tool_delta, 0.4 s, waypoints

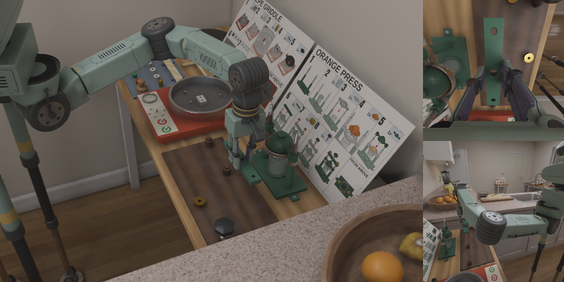R 86 801 865, 0 100 0, -92 -1 -39, 28. Base. Camera 947, 1 65 76, 100 -1 0

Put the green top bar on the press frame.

R466400405500500500490 B500500500
